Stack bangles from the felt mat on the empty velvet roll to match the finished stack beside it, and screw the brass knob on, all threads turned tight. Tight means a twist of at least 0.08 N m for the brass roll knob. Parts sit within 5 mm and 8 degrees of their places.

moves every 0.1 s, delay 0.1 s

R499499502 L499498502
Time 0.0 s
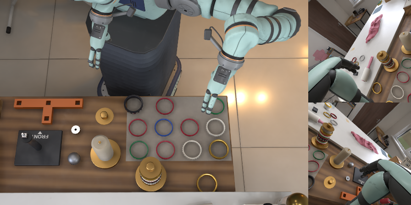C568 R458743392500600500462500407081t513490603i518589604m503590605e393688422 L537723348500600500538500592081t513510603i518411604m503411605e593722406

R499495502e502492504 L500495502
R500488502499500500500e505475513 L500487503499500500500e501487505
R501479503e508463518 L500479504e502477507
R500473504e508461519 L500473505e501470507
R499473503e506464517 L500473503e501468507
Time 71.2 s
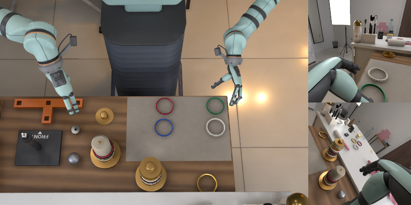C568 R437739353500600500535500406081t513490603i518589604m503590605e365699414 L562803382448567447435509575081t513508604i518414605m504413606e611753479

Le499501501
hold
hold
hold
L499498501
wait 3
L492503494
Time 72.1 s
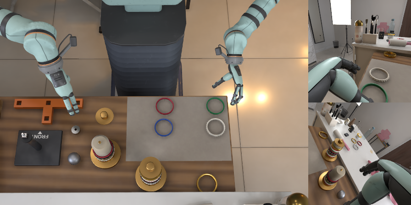C568 R437739353500600500535500406081t513490603i518589604m503590605e365699414 L562803382448567447434508575081t513508604i518414605m504413606e611753479

L485509488
L485517487
L487521489
L492518494e490515493
L497512499e496507497
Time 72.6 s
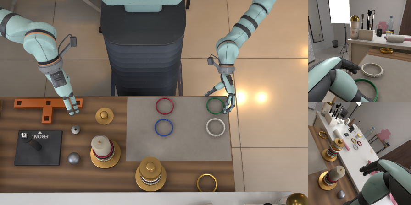C568 R437739353500600500535500406081t513490603i518589604m503590605e365698414 L555812376448567447434508575081t513508604i518414605m504413606e605765474

L500506502
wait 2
Lt500495501i500502500m500502500
Lt500493501i500508500m500508500
Li500504500m500510500
Lt499495500i500504500m499504500
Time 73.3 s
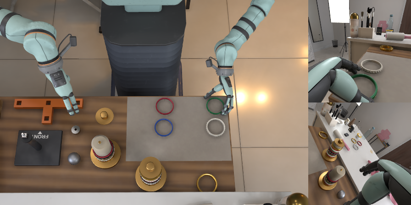C568 R437739353500600500535500406081t513490603i518589604m503590605e365699414 L555814376448567447434508575076t514505605i518417606m504415605e604765474

Li500503500m499505500
Lt499497500
Lm499502500
Lt500492501i500505501m500504500
Lt500486501i499508501m500506500
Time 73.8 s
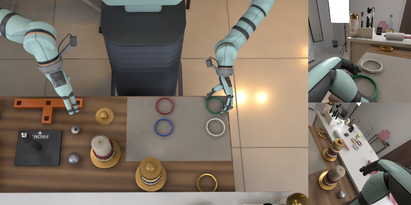C568 R437739353500600500535500406081t513490603i518589604m503590605e365699414 L555814376448567447434508575066t513500605i518423606m504420605e604765474

hold
Lt499490500m499507500
hold
L500497500m499508500
L500488500i500501500m500509500
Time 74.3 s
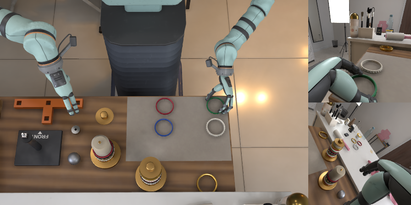C568 R437739353500600500535500406081t513490603i518589604m503590605e365699414 L555814376448567447434508575058t514496605i517430607m504420605e604765474

L497477499
L486470494500501500500e506496486
L473468488500502500500e500505476
L463473484500503500500e490517470
L457478482500504500500e482524467
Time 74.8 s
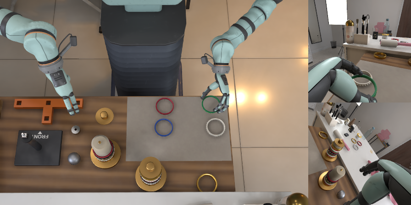C568 R437739353500600500535500406081t513490603i518589604m503590605e365698414 L544800371447567448436508576058t514496605i517431607m504420605e604767464

L455480481499504500500e476526464
L456481481499503500500e472524463
L457481481500503501500e469522462
L457480481500504501500e466518462
L456481481500504500500e463515463
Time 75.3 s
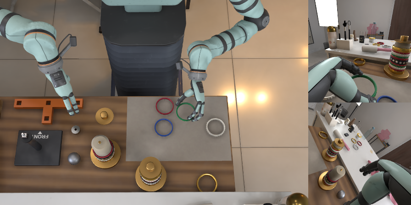C568 R437739353500600500535500406081t513490603i518589604m503590605e365699414 L520790360443567452441508580058t513496605i517431607m504420605e588780444

L456481481500503500500e461511463
L457481481500503500500e461507464
L457481481500504500500e461503465
L457480481500504501500e461499467
L458480481500503501500e462495468
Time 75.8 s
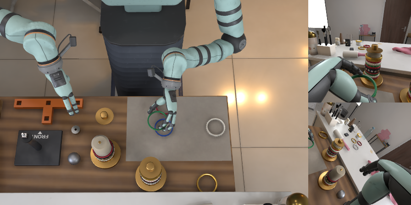C568 R437739353500600500535500406081t513490603i518589604m503590605e365698414 L495780348441567456446508584058t513496605i517431607m504420605e566783424

L458481482499503500500e462491469
L457481482499503500500e468484465
L457482481500503501500e472478463
L457485480500504501500e470477468
L457489480500504500500t498491500e468478475
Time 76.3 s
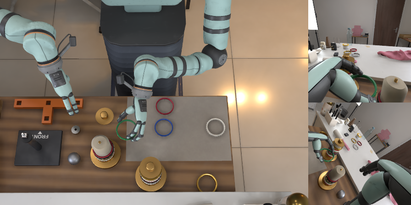C568 R437739353500600500535500406081t513490603i518589604m503590605e365698414 L470771337438567459452508587058t513496605i517431607m504420605e547774406

L459494481500504500500e469479479
L468498485499503501500e477482485
L479501490499502501500e485488491
L490501495e492493495
hold
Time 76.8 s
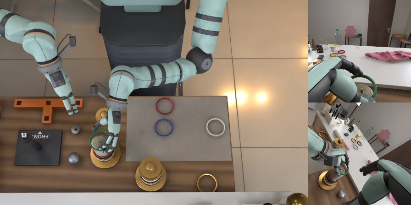C568 R436739353500600500535500406081t513490603i518589604m503590605e365698414 L454771330436567462456509589058t512496605i517431607m504420605e535766399

hold
hold
hold
hold
L502498501
hold
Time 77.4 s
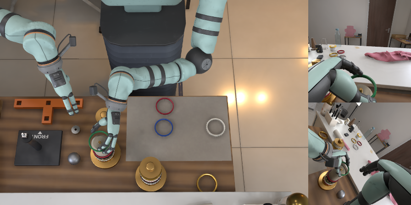C568 R436739353500600500535500406081t513490603i518589604m503590605e365698414 L454771329436567462456509589058t512496605i517431607m504420605e536766399

L502499501
hold
hold
hold
L500505501
L498513501
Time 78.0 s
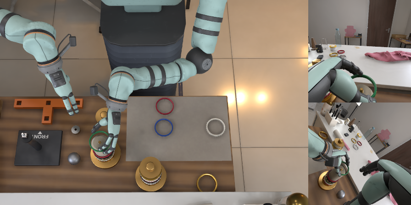C568 R437739353500600500535500406081t513490603i518589604m503590605e365698414 L454771329436567462456509589058t512496605i517431607m504420605e536767399

L499517501
L500520501
L501526501e503504503
L501529502t500493500m500507500e503504503
L501524502t500498500m500502500e501503503
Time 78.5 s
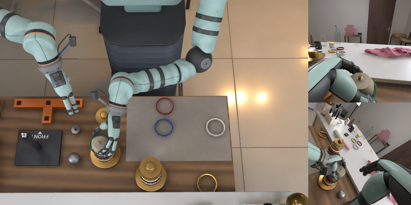C568 R437739353500600500535500406081t513490603i518589604m503590605e365698414 L453784329436567462456509589060t512496605i518427606m504420605e537769401

L501516503t500501500i499504500m500499500
L500507503t500501500i499503500m500498500
Lt500501500i499501500m500498500
L500499502t500502500i500501501m500498500
Lt500506500i500495501m500495500
